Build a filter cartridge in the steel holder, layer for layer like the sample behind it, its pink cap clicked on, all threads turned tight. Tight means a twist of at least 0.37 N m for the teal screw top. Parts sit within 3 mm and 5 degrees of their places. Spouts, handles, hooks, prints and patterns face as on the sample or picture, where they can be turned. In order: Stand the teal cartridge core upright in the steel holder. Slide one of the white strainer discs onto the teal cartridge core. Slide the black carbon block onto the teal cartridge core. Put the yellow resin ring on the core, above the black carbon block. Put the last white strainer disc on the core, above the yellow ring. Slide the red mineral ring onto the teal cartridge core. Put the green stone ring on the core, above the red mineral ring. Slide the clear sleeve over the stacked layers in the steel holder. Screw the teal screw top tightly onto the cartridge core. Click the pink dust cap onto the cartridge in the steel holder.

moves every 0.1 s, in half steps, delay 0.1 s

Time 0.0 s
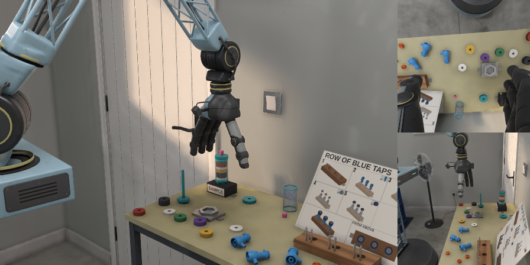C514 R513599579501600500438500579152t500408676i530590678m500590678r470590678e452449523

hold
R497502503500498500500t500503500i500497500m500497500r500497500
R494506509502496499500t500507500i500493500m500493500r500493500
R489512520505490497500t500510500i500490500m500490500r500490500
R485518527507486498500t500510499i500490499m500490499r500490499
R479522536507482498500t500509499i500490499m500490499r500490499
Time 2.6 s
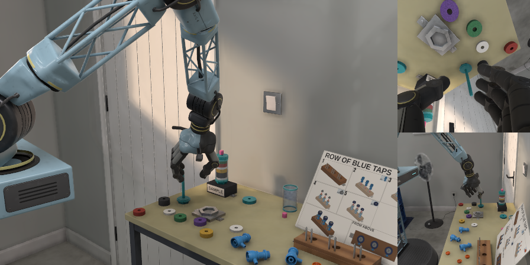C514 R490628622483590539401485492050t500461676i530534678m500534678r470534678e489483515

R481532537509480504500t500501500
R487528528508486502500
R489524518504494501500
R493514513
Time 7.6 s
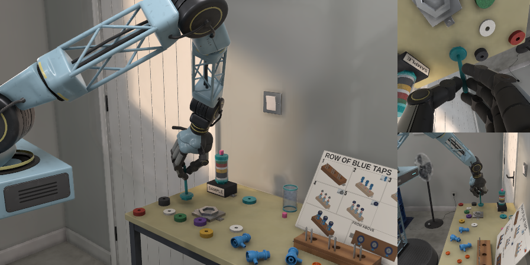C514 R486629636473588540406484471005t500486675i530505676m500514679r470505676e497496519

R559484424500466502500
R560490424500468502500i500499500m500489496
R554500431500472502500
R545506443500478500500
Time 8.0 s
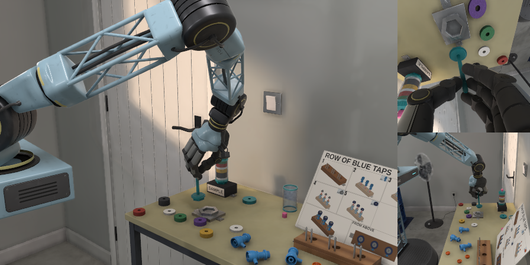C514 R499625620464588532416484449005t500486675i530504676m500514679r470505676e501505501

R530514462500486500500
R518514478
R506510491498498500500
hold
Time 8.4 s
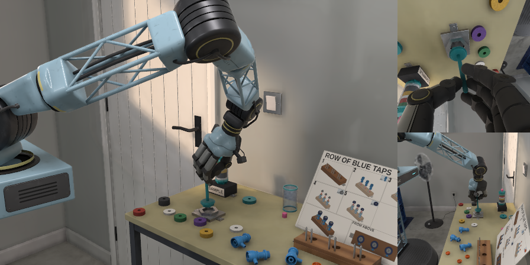C514 R504627613461587529420484442005t500486675i530504676m500514679r470505676e503508497

R500500500
hold
hold
R500504500500500502500
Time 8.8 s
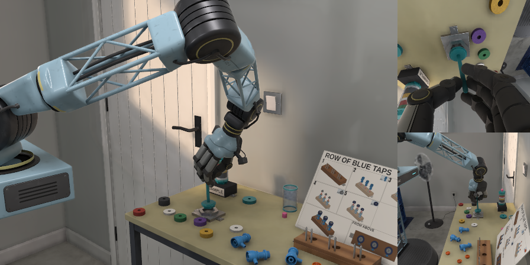C514 R504627613461588528421484441005t500486675i530504676m500514679r470505676e503508497

R503510503497500503500t500507498m500488496
R503516503497500505500
R501518504
R500518502
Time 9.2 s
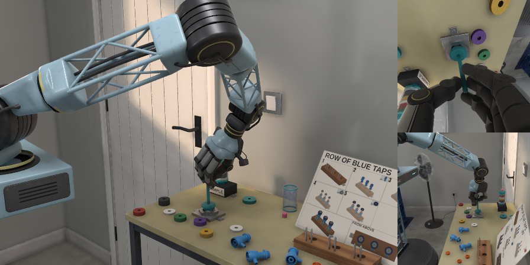C514 R505629613459587527421481442005t500485675i530504676m500514679r470505676e504510499

R500516500
R500516500i500499500m500487495r500499500
hold
hold
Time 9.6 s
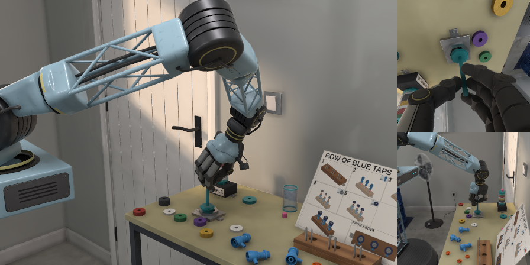C514 R505632613459587527421481442004t500486675i530504676m500514679r470505676e504513499

hold
R498500501500496500500
R498496501500492498500
R497494503499488498500
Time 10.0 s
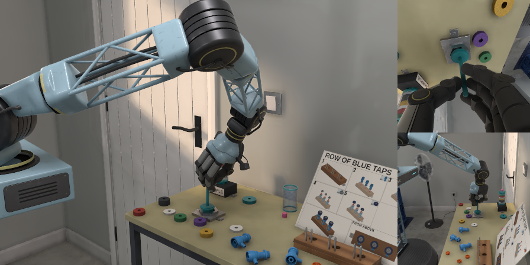C514 R505632613459587526422481441004t500486675i530503676m500514679r470504676e505513500

R498494501499486496500
R498496501499486496500
R500498500501484496500
R500496502501484496500
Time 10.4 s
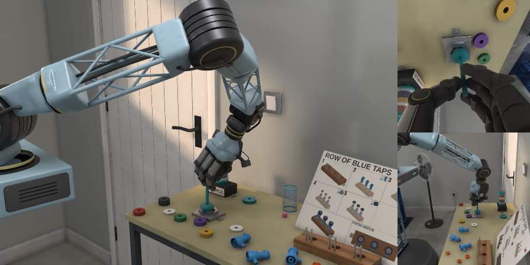C514 R504631613459588521428483432004t500486676i530503676m500514679r470504676e505512502

R500498502501484496500e504514501
R498496501501486496500e505518495
R500498500501490496500e506520491
R502498500500494498500
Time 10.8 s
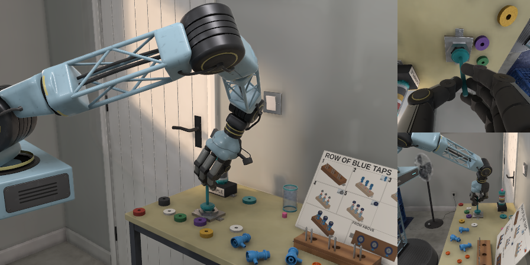C514 R504630614459589518435485426004t500486676i530503676m500514679r470504676e505515502

R500500500
hold
hold
hold
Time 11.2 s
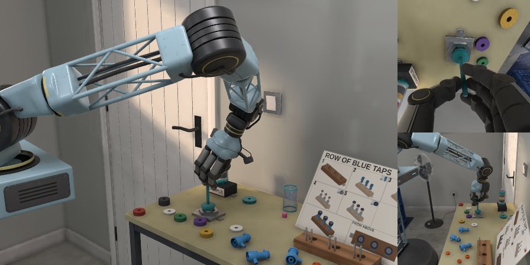C514 R504630614459589518436485425004t500486676i530503676m500514679r470504676e506516502

R500502500502500500500
R500506498504498501500m500486494r500499500
R500510498
R500514500
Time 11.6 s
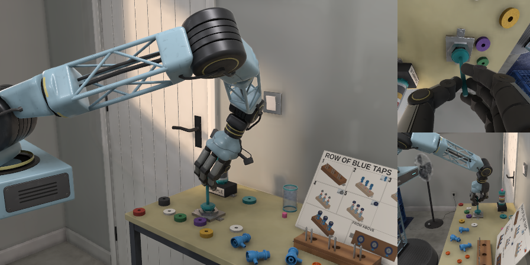C514 R505631613458589519436486424004t500486676i530503676m500513679r470504676e506518501

R500514500
R500516500
hold
R498510500
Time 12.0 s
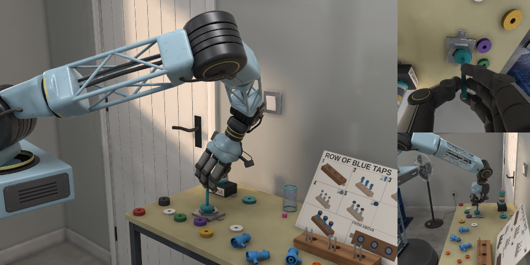C514 R505633614458589519436486424004t500486676i530503676m500513679r470504676e506518501

hold
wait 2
Rt500503499i500506502m500491497r500506503
Rt500485506i500532509m500512504r500532509
Rt500453509i500578505m500545507r500578504
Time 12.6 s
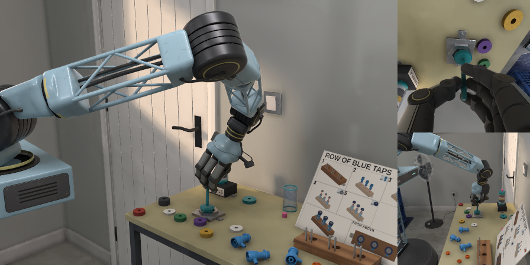C514 R505633614458589519436486424004t500486676i530504676m500513678r470505677e507519501

Rt500433503i500599488m500560504r500599487
Rt500440497i500587473m500554498r500588472
Rt500463493m500538493r500551474
Rt500479493m500524494
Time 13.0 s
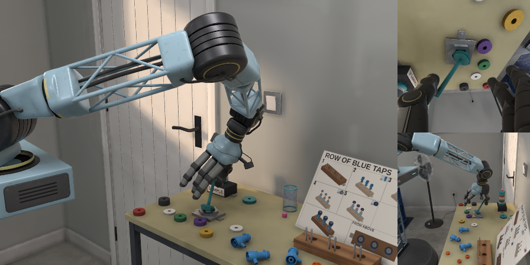C514 R505634614458589519436486424114t500429683i530601674m500567684r470602673e507519501

Rt500487495i500509493r500507494
Rm500506498r500503497
Rt500495498
Rt500499499
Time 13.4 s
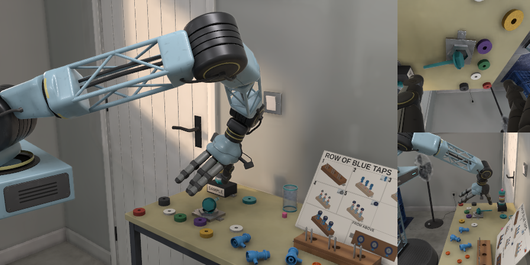C514 R505634614458589519436486424152t500408676i530624657m500590679r470624658e507519501

hold
hold
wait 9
R500500502500502498500t500504500m500497500
R500502502499504498500t500507500m500494500
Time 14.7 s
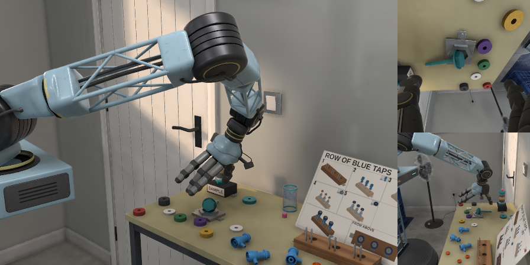C514 R505634614458589519436486424152t500407676i530625657m500591678r470624657e507519501

R499502504499508498500t500510500m500491500
R501504504499510498500t500510500m500490500
R503504505497514495500t500510500m500490500
R502506507495516495500t500508500m500490500
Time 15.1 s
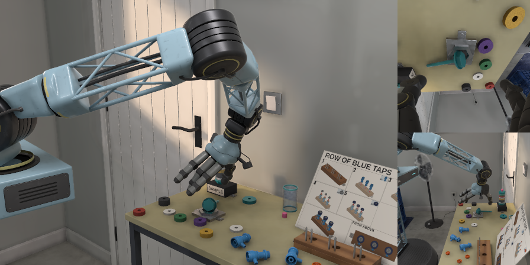C514 R505635614461590520432487428137t500419676i530625657m500579679r470624657e506516502

R502506511496518493500t500507500m500490500
R500508510496520493500t500506499m500490499
R502506509496522493500t500506499m500490499
R500506508493522494500t500507500m500490500
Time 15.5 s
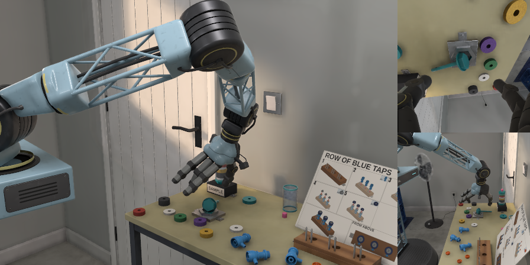C514 R505636616467592522424488437118t500426676i530625657m500568678r470624657e505512505

R500508508493522494500t500508500m500489500
R500506508493522494500t500509500m500489500
R502506507493522494500t500509500m500488500
R502506509493522494500t500509500m500489500
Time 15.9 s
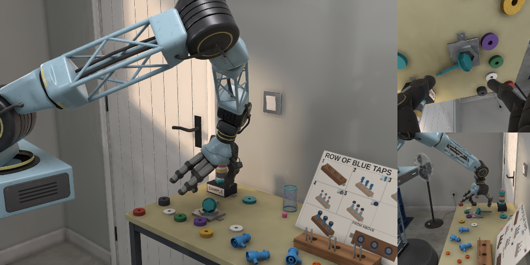C514 R506638618474594522414488450097t500434676i530625657m500555678r470624657e502506510

R502508509493522494500t500509500m500488500
R502506511493522494500t500509500m500488500
R502506509493522494500t500509500m500488500
R500506508491520494500t500509500m500488500
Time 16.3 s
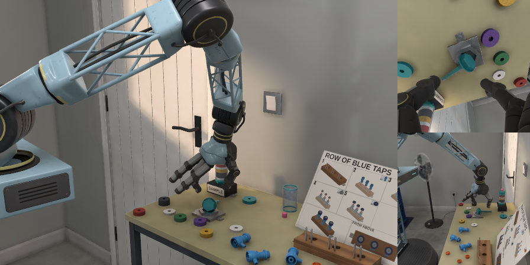C514 R506639619481596521407490465074t500444676i530625657m500541678r470624657e499500517

R500506508491520496500t500510500m500488500
R500506510493522496500t500511500m500490500
R502506511493522496500t500512500m500495500
R502506509493522496500t500512500m500496500
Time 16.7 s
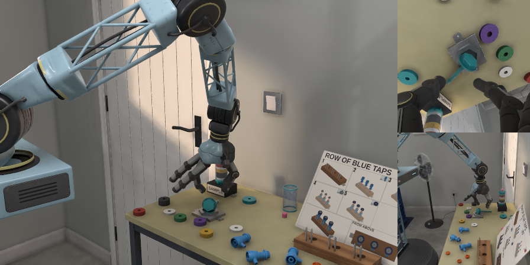C514 R507641621488598518402491481046t500456676i530625657m500526678r470624657e495494527

R502506511491522496500t500512500m500498500
R502508509490522498500t500512500
R502506511490522498500t500503499m500494498r500499501
R504506509490522498500t500510497i500497503m500482494r500496504
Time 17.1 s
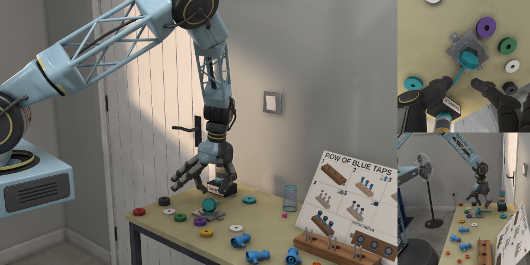C514 R507642623492599515400492495032t500468676i530625657m500524678r470624657e492492534

R503506511490522498500t500502500i500500499m500501500r500501500
R502508511492520498500t500502500i500500499m500501501r500501500
R502508511492520498500t500501501i500502498m500510503
R502508509492520498500
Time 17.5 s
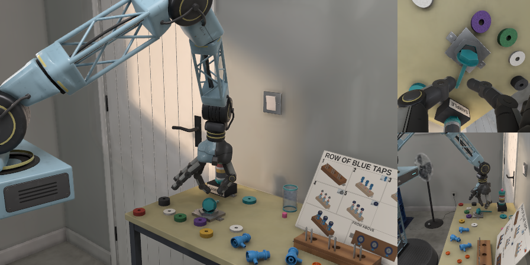C514 R508643625495599510401493511022t500473675i530623658m500518677r470624657e489491542

R503508511492520500500r500501499
R504508509492518500500
R502506509492516500500
R500504508494512499500
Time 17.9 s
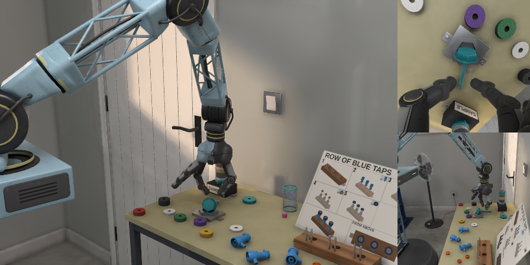C514 R508645627496600505403495525025t500474676i530625656m500523678r470624657e487491549

R501506506496508499500
R502506507
R503504505500502500500
hold
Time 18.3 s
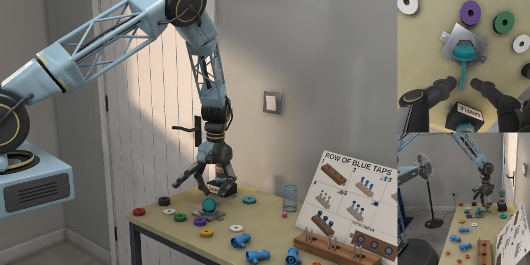C514 R509646628496600502405496531025t500474676i530625657m500523678r470624657e485492553

hold
hold
R501512504t500502500m500498500
R502524509500500502500t500501500i500497502r500498502
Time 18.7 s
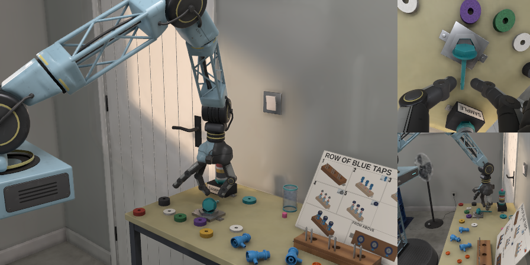C514 R509646629496600503405496531025t500474676i530625657m500523678r470624657e486493553

R502536511i500500501m500499500r500501500
R502538509t500503500m500497500
R502532507t500501500i500501500r500499500
R501526502t500501500i500496503r500497502
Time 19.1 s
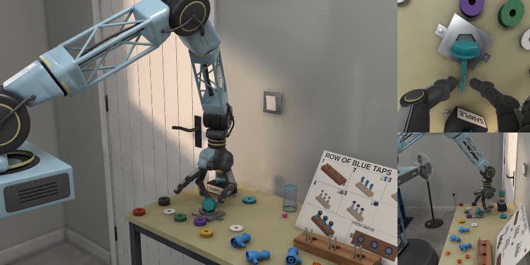C514 R509653631495600502405495531021t500476675i530624657m500521678r470624657e487498555

R500514500t500502500i500501500r500501499
Rt500501500i500501500m500498500
Rt500501500i500499501r500504497
Rt500502500i500501500m500498500r500504496
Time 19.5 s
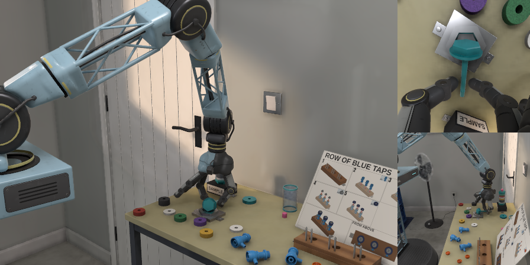C514 R509655631495600502405495531017t500478675i530625657m500519678r470621660e488500557

Rt500504500m500496500
Rm500496500
Rt500504500m500496500
Rt500504500m500496500
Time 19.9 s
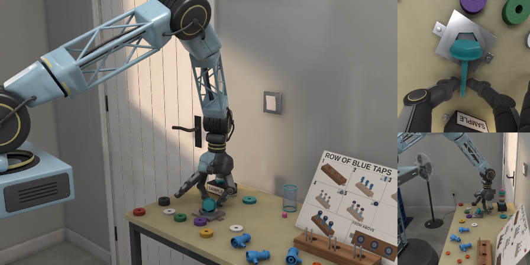C514 R509655631495600502405495531010t500481675i530623658m500515678r470624657e488500557

Rt500504500m500496500
Rt500499500m500499500
Rt500500499i500499500m500497499r500497502
Ri500498502r500495504
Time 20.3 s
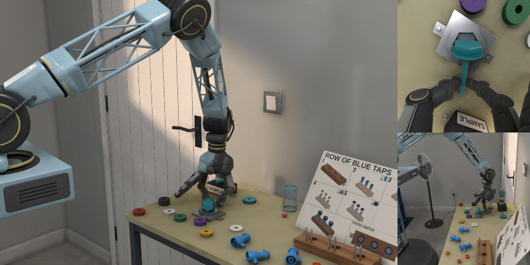C514 R509655631495600502405495531008t500482676i530623658m500513678r470624657e488500557

Rt500503500i500498502m500496499
Rt500503500m500497499r500497503
Ri500499500r500497503
Rr500496503
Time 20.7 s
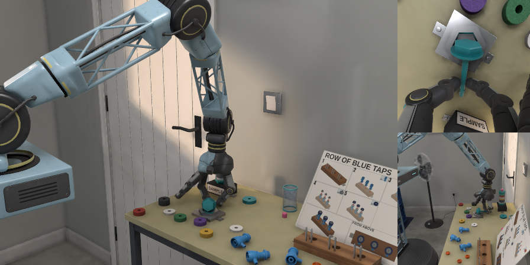C514 R509655631495600502405495531006t500483676i530620661m500512678r470619661e488500557

hold
R500496500i500497502r500498502
R500488500
R500478498e501490488
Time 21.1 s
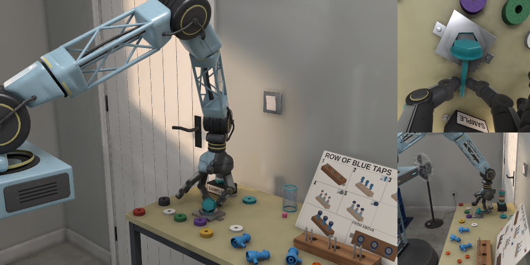C514 R509655631495600502405495531006t500483676i530618662m500513678r470616664e488500557

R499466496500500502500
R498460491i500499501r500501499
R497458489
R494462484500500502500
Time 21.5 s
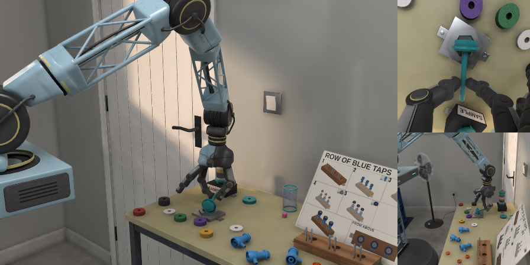C514 R509648630495600502405494531006t500483676i530616664m500513678r470616664e488496553

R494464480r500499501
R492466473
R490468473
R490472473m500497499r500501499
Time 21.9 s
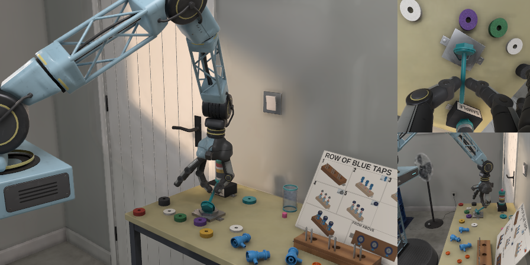C514 R507640625494600502405494531003t500484676i530615664m500511677r470616664e485488548

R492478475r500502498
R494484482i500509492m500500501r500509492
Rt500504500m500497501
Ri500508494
